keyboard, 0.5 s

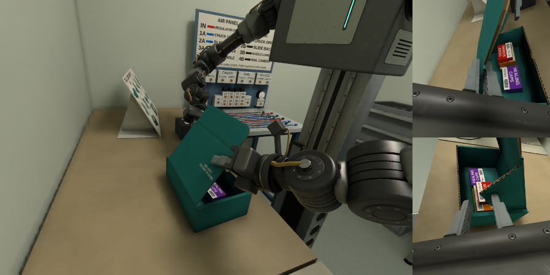R 12 271 589, 18 50 -85, -85 -36 -39, 35. L 53 233 387, -61 34 71, 72 60 34, 8. Base. Camera 394, 4 41 91, 100 -10 0

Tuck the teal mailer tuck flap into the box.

R> d1 r96 w23 i14 e2 l7 x35 L> d8 f8 w4 k2 j6 x7
